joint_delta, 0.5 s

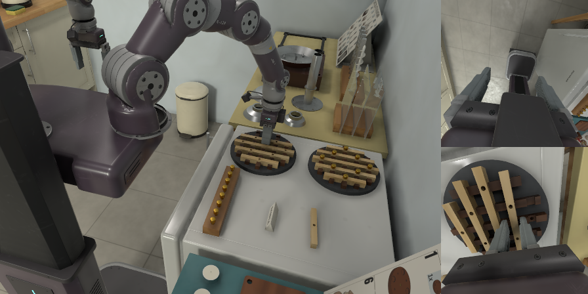R joints 33 45 50 51 0 34 58, 438 -434 41, 1 0 -100, 100 -2 1, 24. L joints -7 20 11 120 0 30 7, 387 147 231, 0 0 -100, 0 -100 0, 94. Torso joints 831. Base. Camera -475 -504 704, 76 19 -62, 27 -96 3

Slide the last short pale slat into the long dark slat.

R506481503512500505504500 B500500500
